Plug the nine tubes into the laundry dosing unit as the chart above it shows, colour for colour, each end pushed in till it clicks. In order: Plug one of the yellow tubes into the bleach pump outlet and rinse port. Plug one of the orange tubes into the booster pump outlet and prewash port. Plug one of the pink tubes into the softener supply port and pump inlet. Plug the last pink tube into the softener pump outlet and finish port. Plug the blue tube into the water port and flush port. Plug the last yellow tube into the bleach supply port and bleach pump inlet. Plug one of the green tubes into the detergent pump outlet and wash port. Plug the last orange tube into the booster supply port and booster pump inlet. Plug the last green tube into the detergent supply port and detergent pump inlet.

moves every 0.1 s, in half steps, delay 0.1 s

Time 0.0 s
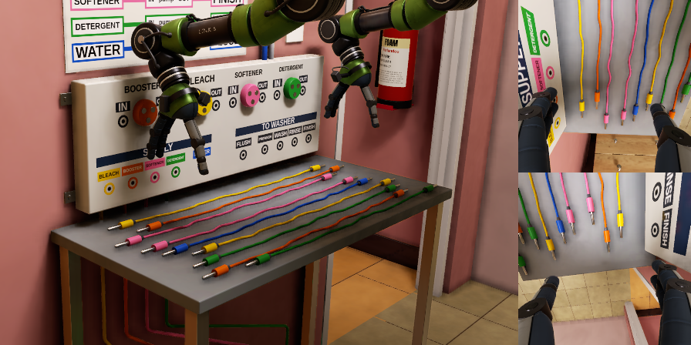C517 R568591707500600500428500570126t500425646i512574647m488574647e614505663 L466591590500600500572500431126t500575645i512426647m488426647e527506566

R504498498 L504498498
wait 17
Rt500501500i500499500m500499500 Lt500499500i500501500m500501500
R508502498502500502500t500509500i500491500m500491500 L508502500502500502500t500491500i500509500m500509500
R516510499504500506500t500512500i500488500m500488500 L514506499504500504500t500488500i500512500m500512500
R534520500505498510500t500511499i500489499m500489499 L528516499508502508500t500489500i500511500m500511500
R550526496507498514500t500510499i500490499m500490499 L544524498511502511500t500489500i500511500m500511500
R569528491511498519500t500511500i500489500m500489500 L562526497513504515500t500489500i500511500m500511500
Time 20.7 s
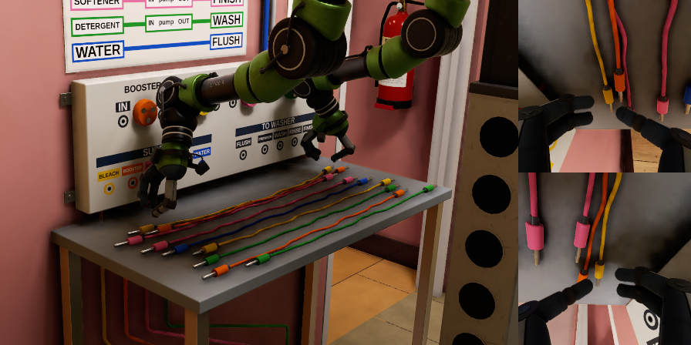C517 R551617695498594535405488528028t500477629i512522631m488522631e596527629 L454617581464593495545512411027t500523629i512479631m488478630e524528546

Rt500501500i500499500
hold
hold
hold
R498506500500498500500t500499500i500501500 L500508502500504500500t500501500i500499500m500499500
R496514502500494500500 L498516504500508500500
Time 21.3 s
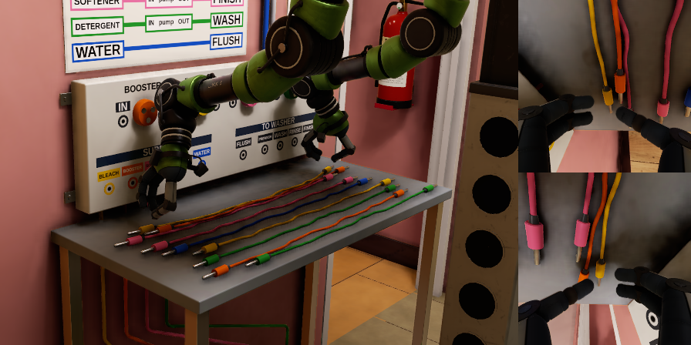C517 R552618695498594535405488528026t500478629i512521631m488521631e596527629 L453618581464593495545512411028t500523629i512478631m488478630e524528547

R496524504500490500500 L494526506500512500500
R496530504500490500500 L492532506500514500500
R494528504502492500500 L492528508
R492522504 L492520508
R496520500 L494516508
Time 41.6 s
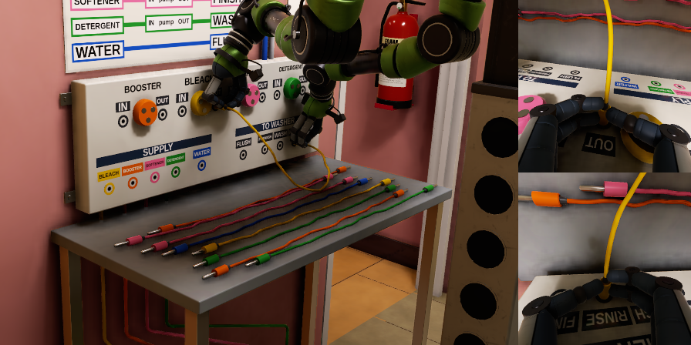C517 R536610699469595508447489416004t500490627i512511630m488511632e603530624 L486576644486596525434510426004t500510625i512491630m488488631e532524562

L477494519
L488498509
L498502500
L500502498
hold
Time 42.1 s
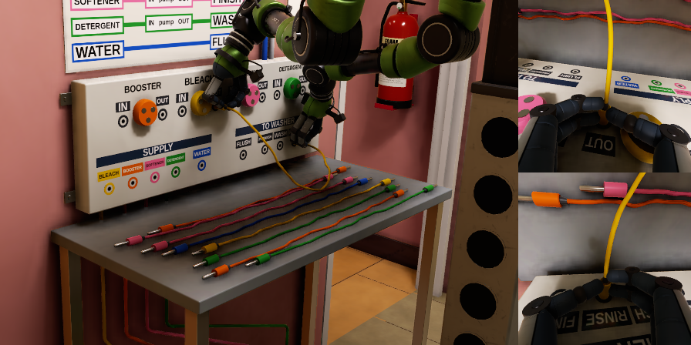C517 R536610699469595507447489416004t500490627i512511630m488511632e603530624 L486576644485595527434510426004t500510625i512491630m488488631e533525561

hold
hold
hold
hold
hold
Rt500519486i500483490m500481487 Lt500483488i500516490m500518488
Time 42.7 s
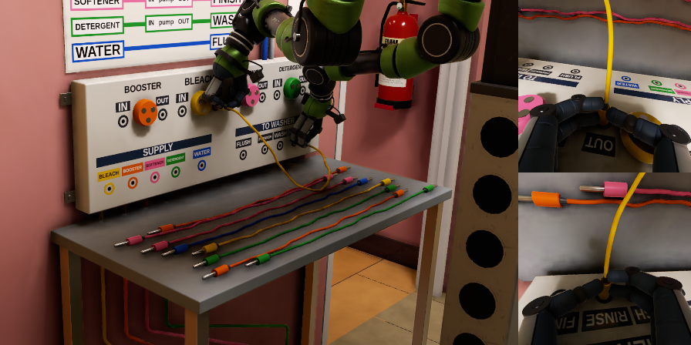C517 R536610699469595507447489416004t500490627i512511630m488511632e603530624 L486576644485595527434511426004t500510625i512491630m488488631e533525561

Rt500509493i500492495m500490492 L500502500502500500500t500492495i500507495m500510493
Rt500496500i500503499m500502496 L500502498504500500500t500504502i500495500m500498498
Rt500490502i500508500m500508498 L500502498504500502500t500510504i500490501m500493499
R496496500t500489503i500509501m500509499 L500500498506500502500t500511505i500489501m500492500
R500494498t500491503i500506501m500506501 L502494496508500502500t500509504i500493501m500495501
R508482496i500505501m500504501 L504482490510498502500t500504501m500497500
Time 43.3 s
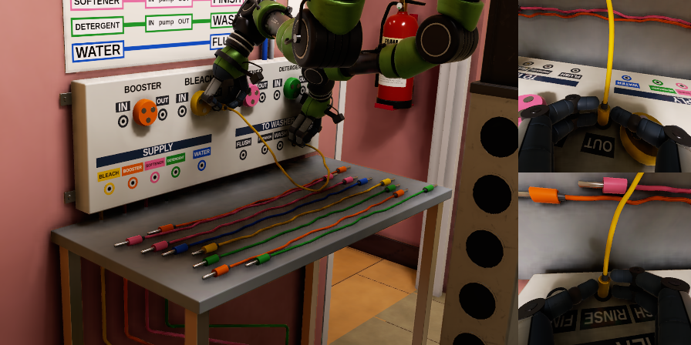C517 R535610700469595507448489415021t500480629i512518630m488518630e603530624 L485576644484594530434512426021t500519629i512482630m488482630e534526558

R514470493i500502500 L511470485512498505500m500499500
R521460489502506500500 L523458473516494505500
R527458481500514500500m500501500 L536454460520488503500t500499500
R531462476500524500500 L555456445522478501500
R536472470500532500500 L565466431520470499500
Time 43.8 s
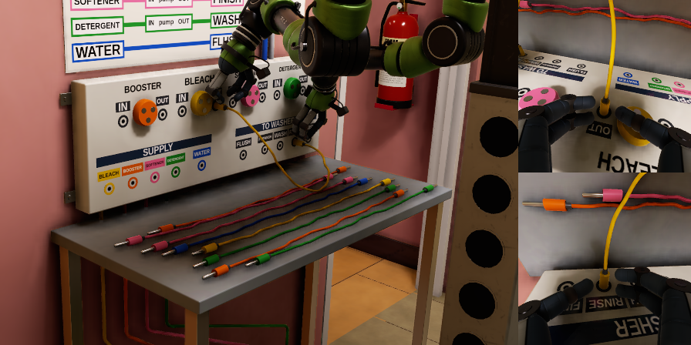C517 R539603698469595509443490418026t500477630i512521630m488521631e608531619 L490568640479589540437519424024t500521630i512480631m488480630e538530547

R538480466502538500500 L560480421518464497500
R540484462502540500500 L540494416514462495500
R540486460500542500500 L506512412512460493500
R540488462500544500500 L474528411508460494500
R538490464500544500500 L448542409502458496500
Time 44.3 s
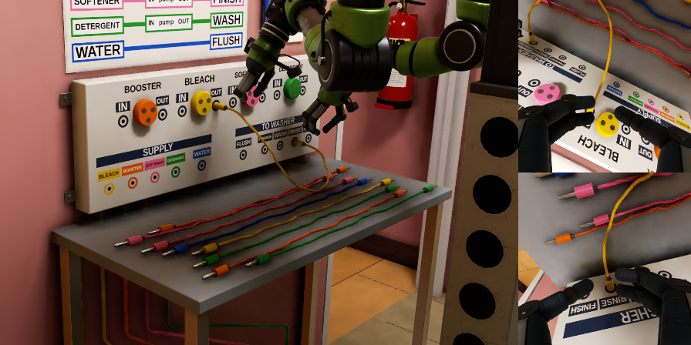C517 R548599690473595519422490439026t500477630i512521630m488521631e614532613 L498566622470585544462531413023t500521630i512480631m488480630e544532530

R536494468500544502500 L436548411498458496500
R531502478500542502500 L430550410494458496500
R527512489500542500500 L428548410494458494500
R518520503500542500500 L428548410492458494500
R511528511500544500500 L428548410490458494500
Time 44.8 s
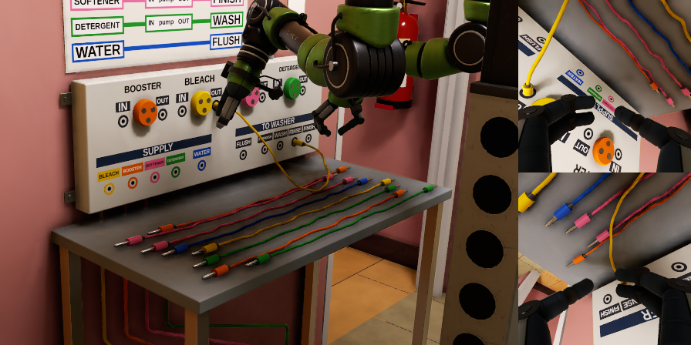C517 R555599685480594527406489469026t500477630i512521630m488521631e615532612 L483577601461587531493530405023t500521630i512480631m488480630e546532525

R509532516500544500500 L430550414490458494500
R509534518500544500500 L432552419492458494500
R509534518500544500500 L441558433492458494500
R509532518500544500500 L452564452492458494500
R509532516500542502500 L469574474494460492500
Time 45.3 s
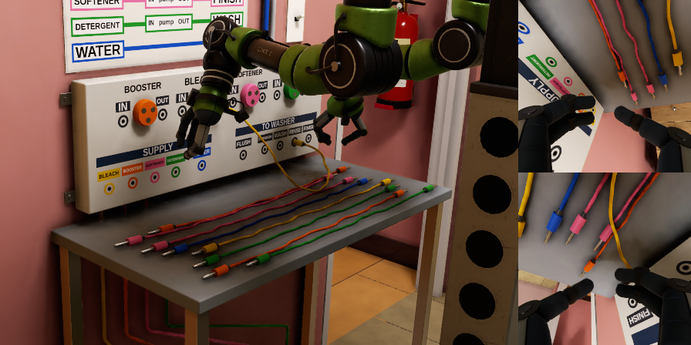C517 R557607689491594533401489503026t500477630i512521630m488521631e608531619 L468590583459591512526524406023t500521630i512480631m488480630e543532530

R509534518500542502500 L480582493496460492500
R509534518500544500500 L488586503496458492500
R509534518500544500500 L490586509496458494500
R509530516500540500500 L492580510496462494500
R509526514500534500500 L494572508496468494500
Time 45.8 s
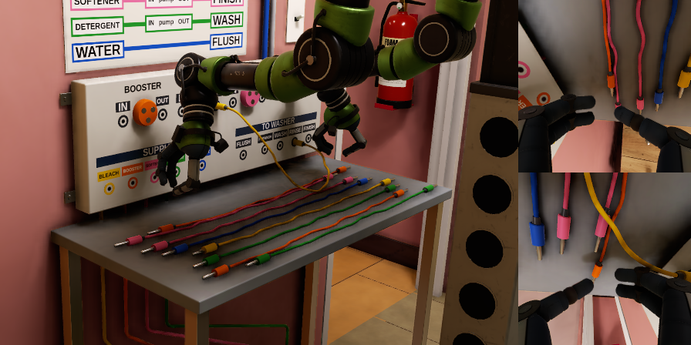C517 R559615694502594534407489536026t500477630i512521630m488521631e600529627 L463609582463593496556518419023t500521630i512480631m488480630e531530541

R507518510500526500500 L496552504494476492500
R504512506500516502500 L498534502494484492500
R502504502500508502500
L500504500498496498500
R502498498
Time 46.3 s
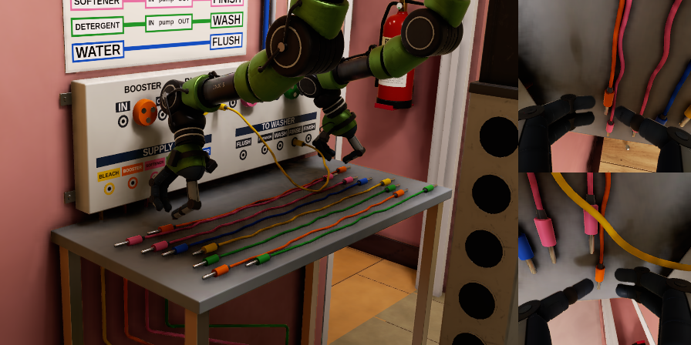C517 R560618696507594533414488550026t500477630i512521630m488521631e597527631 L462619583469594487568512428023t500521630i512480631m488480630e524527548

hold
L502500498
L502500498500502500500t500501500i500499500m500499500
R502504500 L500504500500508500500
R504508502502500500500 L500508502500514500500
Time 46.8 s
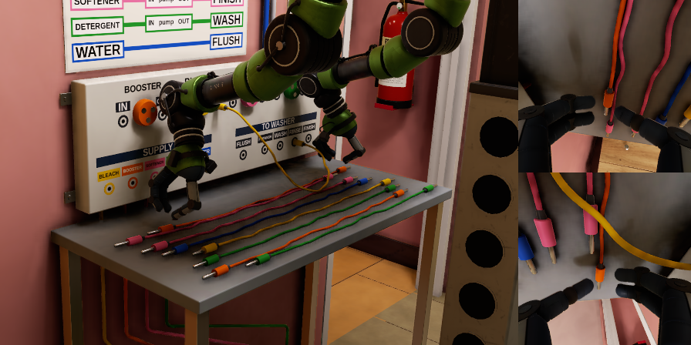C517 R560618696506594533414488550026t500477630i512521630m488521631e597527631 L462619583469594487567512427025t500521630i512480631m488480631e523527548

R508514504 L498516502500522502500
R510518504 L498520504500526502500
R508520504 L498524502500522502500
R506520502502502500500 L498522504
R504518500 L494516508
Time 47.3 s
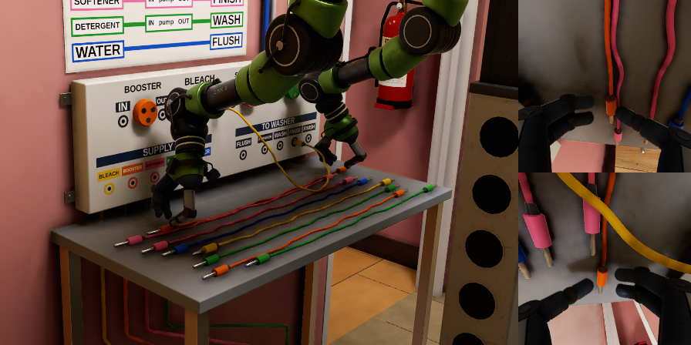C517 R561623697507594534414488550026t500477630i512521630m488521631e596526633 L461624584467594492555512417025t500522630i512479631m488479631e523527549

R502516498 L490510509
R502516498 L487508511
R500516498 L490510509
R500512498 L494510506
R500508500 L498512502t500501500
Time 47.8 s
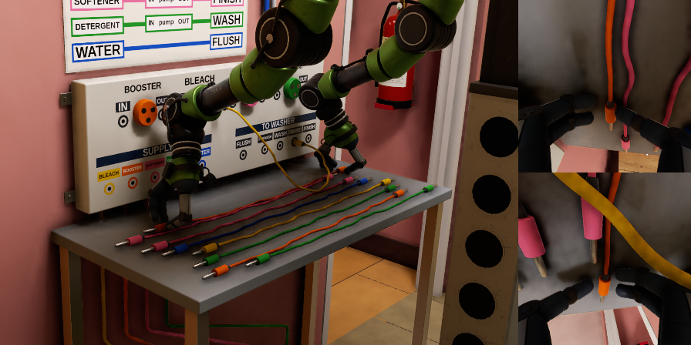C517 R562626697507593535415488551026t500478629i512521630m488521631e594525635 L459626586467594492555512417025t500522629i512479631m488479631e519524554

R500508500
hold
hold
Lt500501502
hold
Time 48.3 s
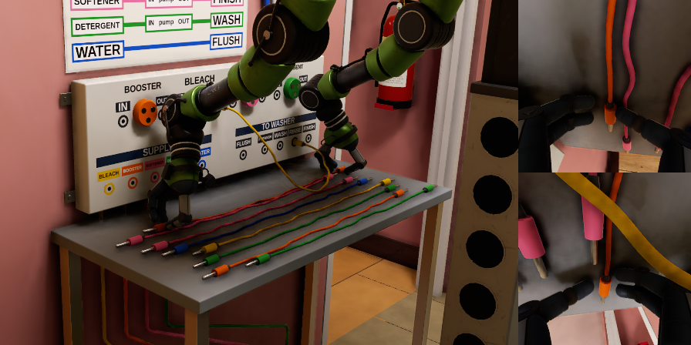C517 R562627697507594535415488551025t500478628i512521630m488521631e593525636 L459626586467594491555512417025t500522628i512479631m488479631e518524555

Rt500499502 Lt500501503
hold
Rt500498503
R498506498 L500502502t500501503
L498498504
Rt500498503 L496498506
L496502510
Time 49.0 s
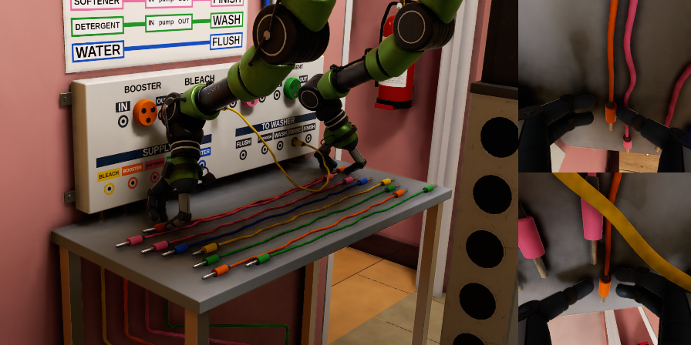C517 R562626697508594535415488551026t500478629i512521630m488521631e593525635 L459625587467594491555512417027t500523630i512479631m488479631e518524555

L496508508
L500514504
hold
Rt500503502i500496501m500496500 L500512502t500499500i500504500m500504500
Rt500505501m500495500 Lt500499500i500505500m500505500
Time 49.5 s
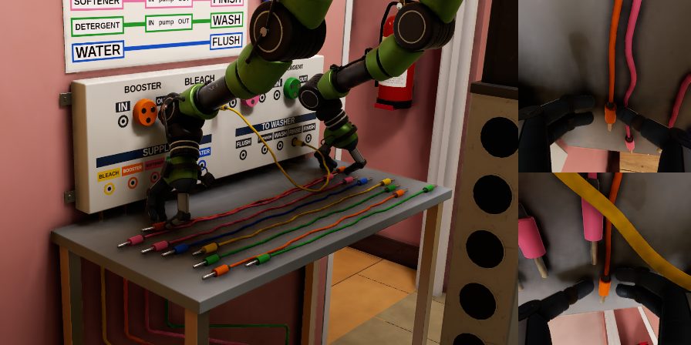C517 R562626697507594535414488550024t500479629i512520631m488520631e593525636 L458626588467594491555511417025t500522629i512480631m488480631e516523557

Rt500505500i500495500m500495500 Li500505500m500505500
Rt500505501i500494500m500495500 L500510502502500502500t500501501i500505500m500505500
Rt500504501i500494500m500495500 Lt500501501i500505500m500505500
Rt500504501i500495500m500495500 Li500505500m500505500
Rt500502501i500495500m500495500 Lt500502502i500505500m500505500
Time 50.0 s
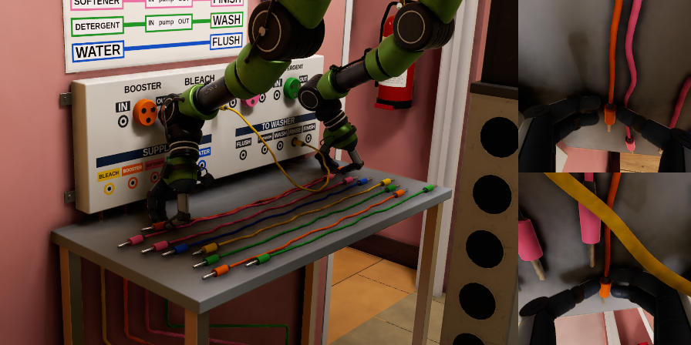C517 R561627697507594535415487551009t500487629i512513630m488513631e593525635 L458626588467594491555511417017t500522628i512488631m488488631e516523557

Rt500500501i500499500m500499499 Lt500502502i500505500m500505500
Rt500509494i500493496m500492495 Li500505500m500505500
Rt500518487i500486492m500485491 Li500505500m500505500
Rt500523481i500481488m500480487 Li500505500m500505500
Rt500520483 Li500505500m500505500
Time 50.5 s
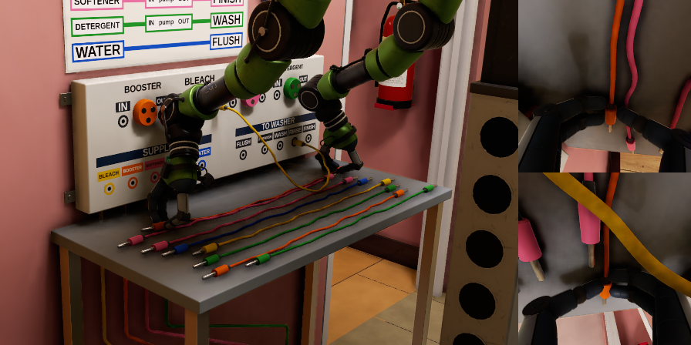C517 R561627697507593535415487551004t500491626i512512629m488513631e593525635 L458626588467594491555511417011t500523628i512495631m488495631e516523557

Rt500519485 Li500503500m500503500
Lt500493498i500505497m500505497
Lt500484492i500511492m500511492
Lt500476484i500516487m500517486
R504500496 L502506500t500478486i500517488m500518486
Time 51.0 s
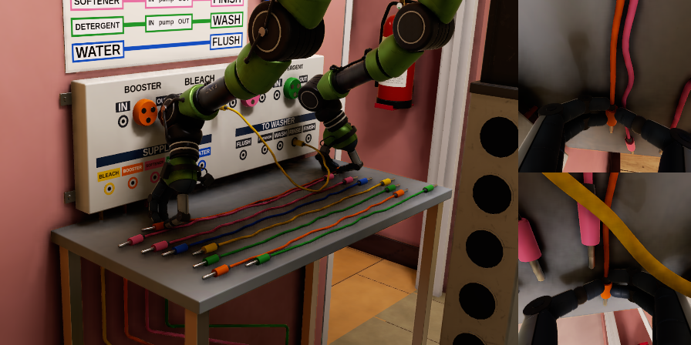C517 R561627697507593535415487551004t500491626i512512629m488513631e593525635 L458627588467594491555512417004t500519625i512498629m488497631e516523557

R502494496 L504498498t500480488
R502486494 L508488496t500481489
R498466492500498498500t500518486i500483490m500480487 L512470497500502500500m500519485
R495450490500494500500t500515490i500485492m500483490 L514452497500504500500t500482490m500519485
R493434484500488500500t500513492i500487493m500485491 L518436495500510500500t500485493i500514490m500516488
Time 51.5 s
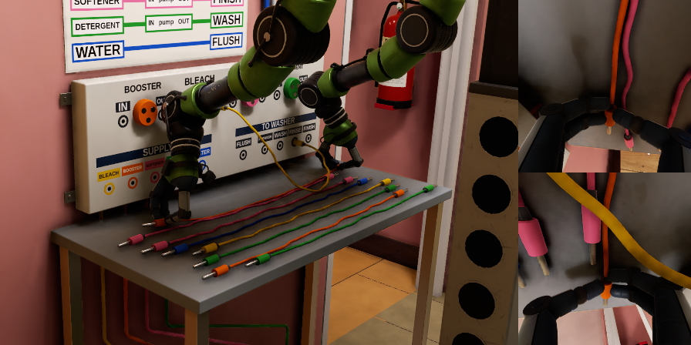C517 R561622696507594535414488549004t500491626i512512630m488513632e596527632 L459622588467594492554512416003t500518625i512498630m488496632e521525553

R491430480500482500500t500514490i500486492m500484490 L518432495500516500500t500486493
R495448482 L514450497t500483491i500515488m500518486
R498474490500492500500t500516488i500484490m500482488 Lt500481489i500517487m500519485
R500496498 L502494498
Rt500513491i500487492m500485490 Lt500485492i500515489m500517487
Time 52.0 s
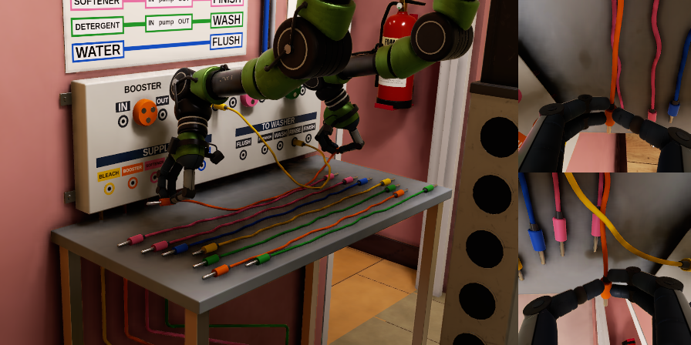C517 R559613693504594535410488542004t500491626i512512630m488513632e601529626 L462613588467594494548512413003t500517625i512498631m488496632e527528547

Lt500487493i500513490m500516488
hold
hold
hold
R502498498 L502500498
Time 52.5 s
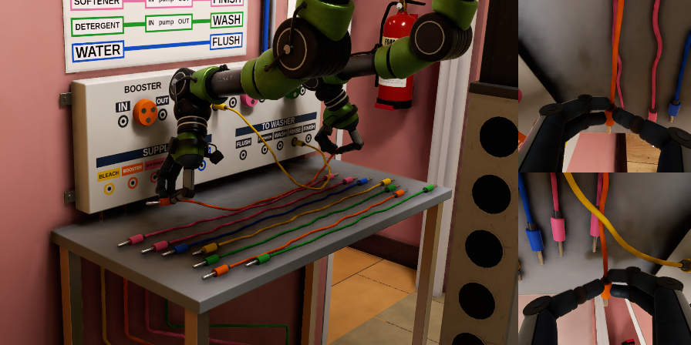C517 R559613694504594535410488542004t500491626i512512630m488513632e601529626 L462613588467594494548512413003t500518625i512498631m488496632e527528547

hold
hold
R502500498
hold
hold
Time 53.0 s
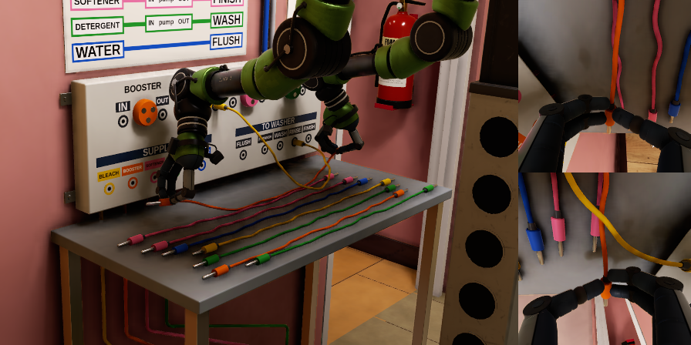C517 R559613694504594535410488542004t500491626i512512630m488513632e601529626 L462613588467594494548512413003t500518625i512498631m488496632e527528547

L502498498500502500500
R500492496500496500500 L502492498500504500500
R498484492500490500500 L504482498500508500500
R495468486498482498500 L506466498500518500500
R491454480498474498500 L508452496500526500500
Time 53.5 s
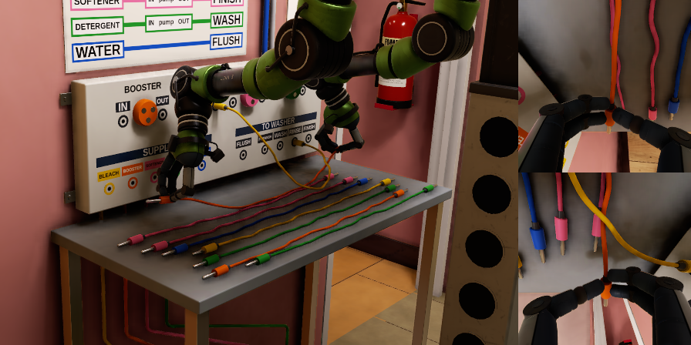C517 R559611693502594535408488537004t500491626i512512630m488513632e602530624 L462610588466594496543512411003t500518625i512498631m488496632e529529545

R487442471498466498500 L510436495500534498500
R484438467500458500500 L512426495500538498500
R476446463498456500500 L512422497498542498500
R466458460498456500500 L512422497498542500500t500484492i500515489m500517487
R452476458498456498500 L510422497498544500500t500482489i500517487m500519485
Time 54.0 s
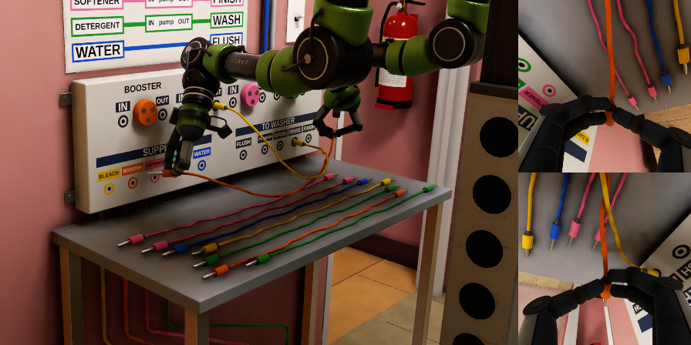C517 R554598685492594532401489507004t500491626i512512630m488513632e609531617 L464595587468595505515511402003t500518625i512498631m488496632e536531537

R442492455498456500500 L510422497500542498500
R438500453498456500500 L510422498500542498500t500484492i500515489m500517487
R436502451498456500500 L514426503498542498500t500486493i500514490m500516488
R436504451498456500500 L517436515498544498500
R436504453498456500500 L521446527498544498500
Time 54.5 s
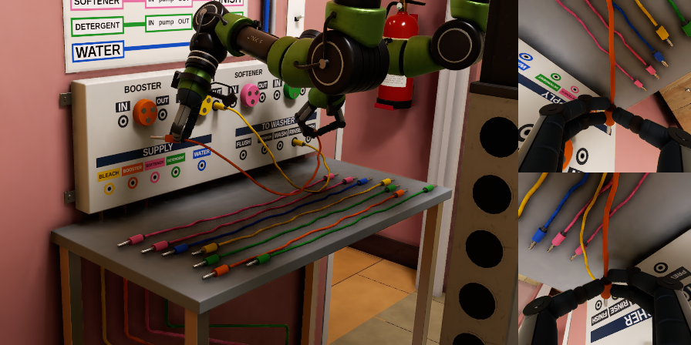C517 R539598675483595527404490473004t500491626i512512630m488513632e608531615 L467578588473595515482510402003t500517626i512498631m488496633e541532532

R442506455498456500500 L524458545500542500500
R446508461498454500500 L525470555500542500500
R455516474498454500500 L521482557500542498500
R465524486498456500500 L512492551500542498500
R476534499498456500500 L500504542500542498500
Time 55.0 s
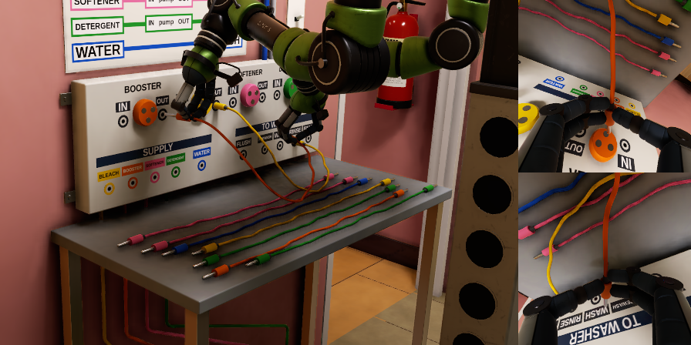C517 R527601667476595518419490442004t500491626i512512630m488513632e606531615 L472572600481596522451510414003t500517626i512498631m488496633e540532533

R484538507498456500500 L488514531500542498500
R490536509498460500500 L483520523500540498500
R492532510500466500500t500515489i500485491m500483489 L481520517500534500500
R494524508500474500500 L485516511500526500500
R496514504500482500500t500513491i500487492m500485490 L492510508500516500500
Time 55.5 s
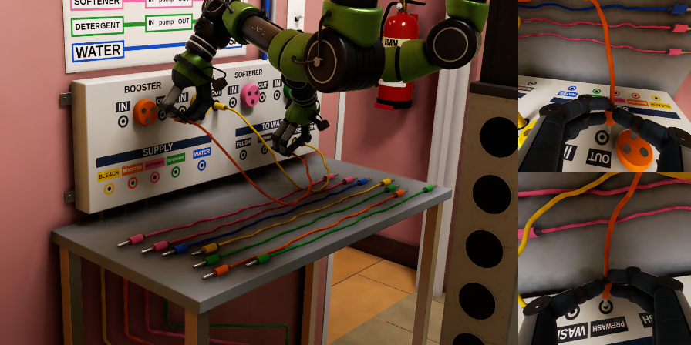C517 R524609669472596509439490421004t500491626i512512630m488513632e605531616 L468576606489596526428510431003t500517626i512498631m488496633e539532535

R500506502 L496504504500508500500
hold
hold
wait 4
R500498500
hold
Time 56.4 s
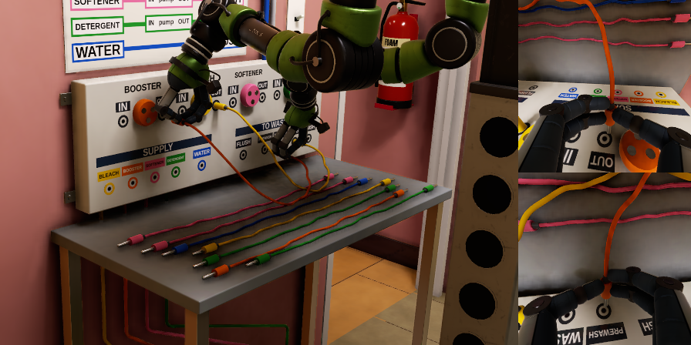C517 R524610669472596508442490419004t500491626i512512630m488513632e605531616 L468576606490596526426510434003t500517626i512498631m488496633e539531535

hold
hold
R500500500 L504498502
R498500502 L504496506500498498500
R496500506500502500500 L503494512498494498500
R494500510500504500500 L501494514498492498500
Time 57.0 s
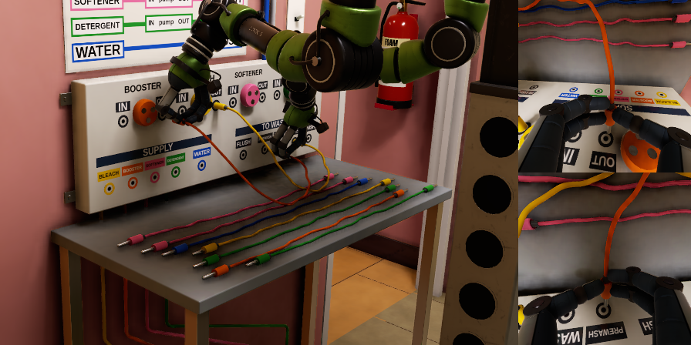C517 R523610670472596508442490419004t500491626i512512630m488513632e604531617 L468576607490596526427511433003t500517626i512498631m488496633e538531536

R491500514 L495494518
R487498515 L489496517
R483498515 L485498515
R483498515 L483498515
R481498515 L481498515
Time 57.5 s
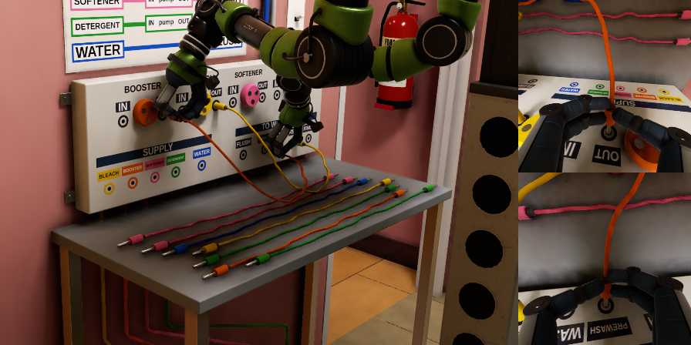C517 R520610674472596508441490420004t500491626i512512630m488513631e600530619 L465575611490596525429510431003t500517626i512498631m488496633e535531541

R481498517 L481498517
R477496519t500514490i500486491m500484490 L481496519500498500500
R471492523t500516488i500484490m500482488 L477494525500496500500t500484491i500516488m500518486
R469494522t500518486i500483489m500480487 L475494529500494500500t500482489i500517487m500519485
R463490526t500519485i500482488m500479486 L470492531t500480487i500519485m500521483
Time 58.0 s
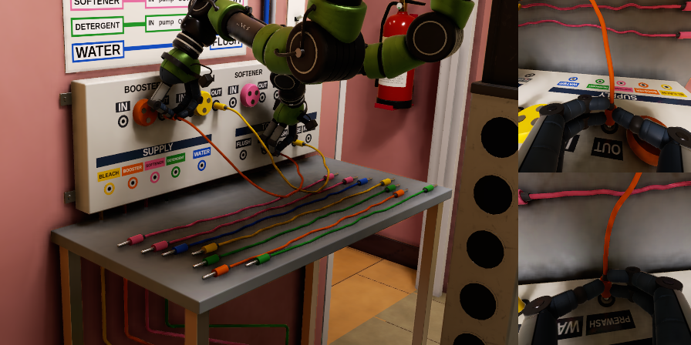C517 R517610676473596508441490420004t500491626i512511630m488513632e595528622 L462575614490597524430510429003t500518626i512498631m488496633e531529546

R454490532i500482489 L466490536502496502500
R454492532 L462488540502496502500
R459490528 L466486538502496502500
L468486534
R467492522 L475490527
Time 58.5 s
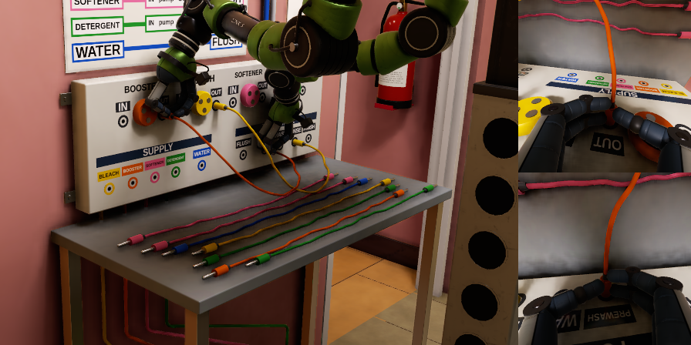C517 R515610678474596508440490420004t500491626i512511630m488513632e590527624 L461575616490597523433510427003t500518626i512499631m488496633e528528550

R479496513 L483494515
R488498507 L492496508
R496500502 L498498500
R496500502
L496498502
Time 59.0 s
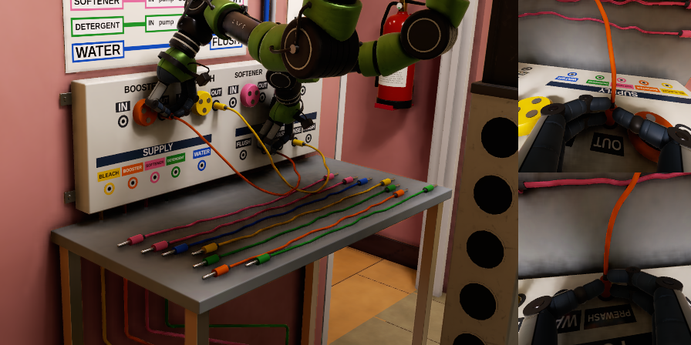C517 R515610678473596508441490420004t500491626i512511630m488513632e593528622 L461575616489597524432511427003t500518626i512499631m488496633e530529547

hold
hold
Rt500517487i500484490m500481487 Lt500481488i500515488m500518485
Rt500507496i500493496m500491493 L496498502t500489495i500502494m500505492
Rt500494502i500504500m500502497 Lt500498501i500487499m500490497
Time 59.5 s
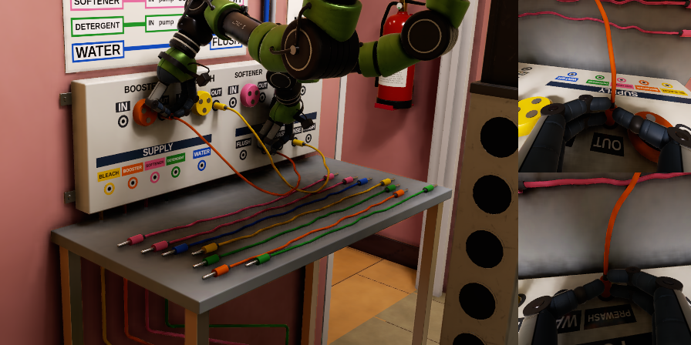C517 R515610678473596508441490420004t500491626i512511630m488513632e593528622 L460575616489597524432510427003t500517626i512498630m488496632e530529547

Rt500489504i500508501m500506499 Lt500503503i500483500m500485498
R496498502t500487504i500509501m500507499 L500496502502500502500t500504504i500482501m500485499
R498492502i500508502m500505500 L504494500t500504504i500489502m500492501
R508482498t500496501m500503500 L506482494504498502500t500504503m500496501
R514468493500502500500i500501501 L511468489504498502500t500504502
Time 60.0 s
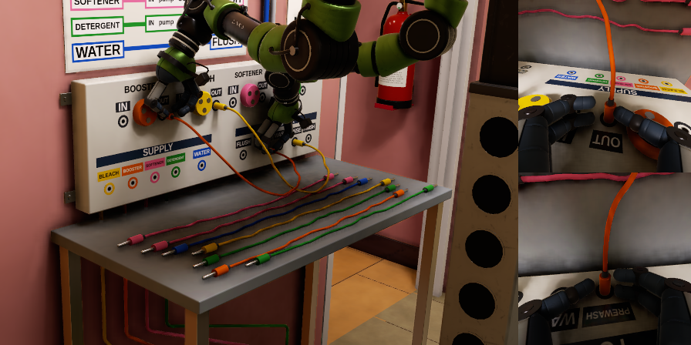C517 R515608678472596508441490420025t500478630i512520630m488520630e594528622 L460574616488596525433511427024t500521631i512480631m488481631e530529546

R523460487500508500500 L521456475506492504500i500501500m500499500
R529456479500514500500t500501500 L534452464506486504500t500500499i500501500
R538462470500524500500 L553458449506476504500t500498499
R544472462500534502500 L565466439506468502500t500498499
R548480456502540502500 L565480431506460502500t500499499
